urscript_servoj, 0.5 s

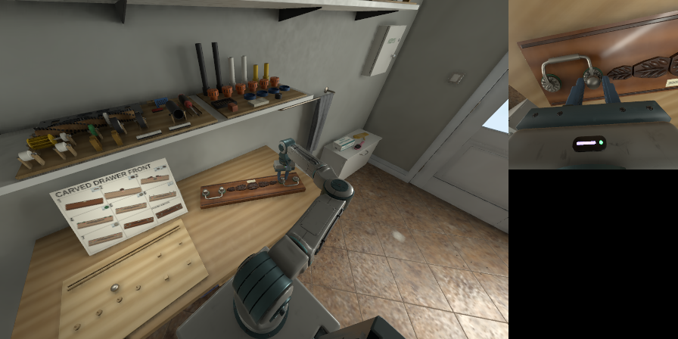R joints 93 90 87 77 -89 88 -161, 407 -511 59, 0 1 -100, 56 83 0, 33. Torso joints 586. Base. Camera -14 93 765, 55 -50 -67, -67 -74 0
servoj([1.6152, 1.5644, 1.5245, 1.3426, -1.5492, 1.5296, -2.8171])
rq_move(179)
set_torso([0.586])
set_base([0.000, 0.000, 0.0000])

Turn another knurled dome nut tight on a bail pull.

servoj([1.6139, 1.5629, 1.5229, 1.3394, -1.5461, 1.5293, -2.8607])
rq_move(230)
set_base([0.000, 0.000, 0.0005])
